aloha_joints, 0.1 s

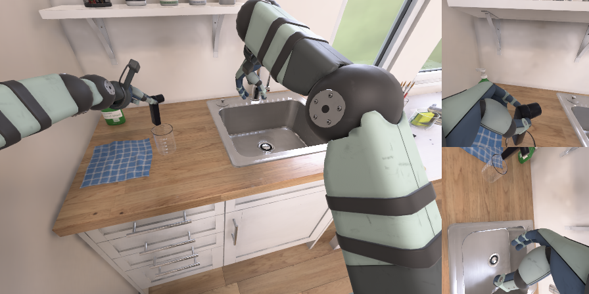R joints 139 1 17 43 49 -63 -76, 619 -242 230, -10 -41 -90, 86 42 -29, 58, tips 12 3 104, 20 74 106, 6 74 105, -8 34 55. L joints 141 6 25 74 10 -9 46, 708 56 210, 38 -69 -62, -87 -49 0, 14, tips 13 -20 104, 12 -55 105, 6 -38 52, -8 -36 47. Torso joints 645. Camera 138 -21 477, 74 -19 -65, -25 -97 0
[2.457, 0.100, 0.440, 1.288, 0.167, -0.160, 0.796, 0.18, 0.013, -0.020, 0.104, 0.012, -0.055, 0.105, 0.006, -0.038, 0.052, -0.008, -0.036, 0.047, 2.426, 0.018, 0.293, 0.746, 0.864, -1.096, -1.328, 0.72, 0.012, 0.003, 0.104, 0.020, 0.074, 0.106, 0.006, 0.074, 0.105, -0.008, 0.034, 0.055, 0.645]

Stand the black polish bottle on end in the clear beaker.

[2.436, 0.132, 0.443, 1.307, 0.126, -0.134, 0.779, 0.00, 0.014, -0.035, 0.100, 0.015, -0.040, 0.100, 0.006, -0.038, 0.053, -0.008, -0.036, 0.047, 2.424, 0.016, 0.291, 0.744, 0.863, -1.097, -1.327, 0.73, 0.012, 0.004, 0.105, 0.020, 0.074, 0.106, 0.006, 0.074, 0.105, -0.008, 0.034, 0.055, 0.645]
